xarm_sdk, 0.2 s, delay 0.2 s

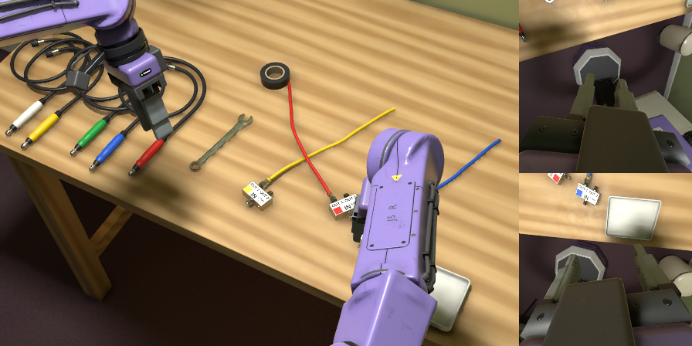R 595 -175 987, 11 10 -99, 42 -90 -5, 78. L 515 201 1055, -9 -31 -95, -19 -93 32, 32. Camera 92 -437 1865, 43 44 -79, 63 -77 -8
right.set_servo_cartesian([595.4, -174.6, 987.2, -177.2, -8.2, 24.8])
right.set_gripper_position(705)
left.set_servo_cartesian([515.1, 201.1, 1054.9, 161.2, 1.2, -11.9])
left.set_gripper_position(288)

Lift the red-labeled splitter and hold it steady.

right.set_servo_cartesian([644.1, -113.9, 950.3, -177.1, -15.4, 42.0])
left.set_servo_cartesian([527.1, 197.7, 1072.1, 148.2, -0.3, -20.2])
